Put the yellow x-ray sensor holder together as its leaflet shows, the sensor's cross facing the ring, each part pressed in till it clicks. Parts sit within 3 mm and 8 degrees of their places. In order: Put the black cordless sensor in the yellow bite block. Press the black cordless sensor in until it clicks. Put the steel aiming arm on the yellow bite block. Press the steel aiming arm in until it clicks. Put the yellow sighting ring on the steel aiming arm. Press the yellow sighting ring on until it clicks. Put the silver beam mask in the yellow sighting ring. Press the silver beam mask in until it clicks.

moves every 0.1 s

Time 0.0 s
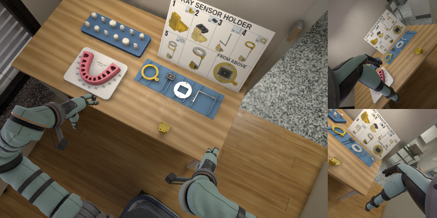C572 R534680263500600500556500583081t513490603i518589604m503590605e580634196 L443667300500600500444500417080t513510603i518411604m503410605e381675265

R500499498 L500498498
B501503500
B503509499
B506518497
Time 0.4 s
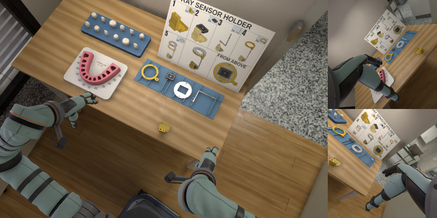C572 R533680264500600500556500583081t513490603i518589604m503590605e579634197 L442666302500600500444500417080t513510603i518411604m503410605e380676267

B510527495
B513535494
R498499502 B515543493
B517549492
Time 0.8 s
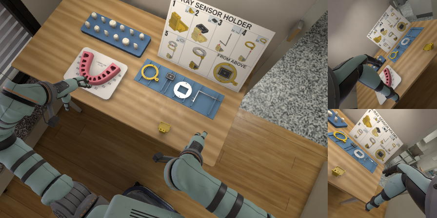C572 R525680278500600500558500581081t513490603i518589604m503590605e570634208 L434666317500600500442500418080t513510603i518411604m503410605e373676281

B520554491
B522559490
B522562490
B522564490
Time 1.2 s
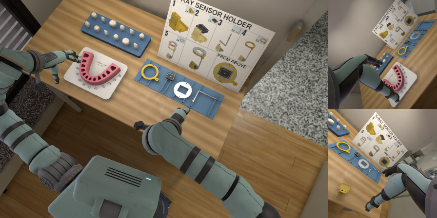C572 R514680296500600500560500580081t513490603i518589604m503590605e555634227 L424667338500600500440500420080t513510603i518411604m503410605e360676306

B523564489
B523563489
B522560490
B520557491
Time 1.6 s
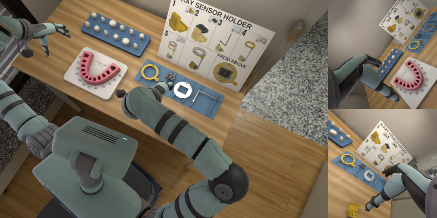C572 R499680322500600500563500578081t513490603i518589604m503590605e540634248 L411667367500600500437500422080t513510603i518411604m503410605e348675333

B519553492
B517546492
B514539493
B511531495
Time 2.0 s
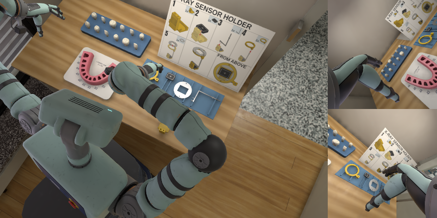C572 R490680338500600500565500576081t513490603i518589604m503590605e530634264 L403667385500600499435500424080t513510603i518411604m503410605e339675354

B508523497
B505514498
hold
hold
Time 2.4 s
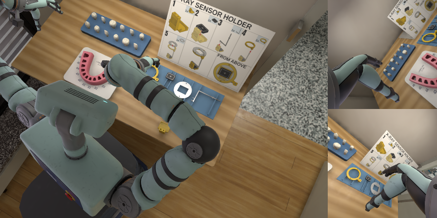C572 R488680342500600500565500576081t513490603i518589604m503590605e526634269 L401667389500600500435500424080t513510603i518411604m503410605e336675361

hold
R499494498 L499494498
R497486499500500499500e493485496 L496487498500500499500e498488497
R497477498501500499500e490473492 L496478497501500499500e495477494
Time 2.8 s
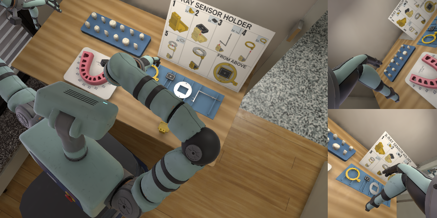C572 R488676342501600500565500576081t513490603i518589604m503590605e525631269 L401662389501600500435500424080t513510603i518411604m503410605e336674360

R497471496e490469491 L498472495e494469492
R500474496e492473493 L500473496e496469494
R503480499e493476496 L502478499e497472494
R503487502e495479498 L503486502e495476494
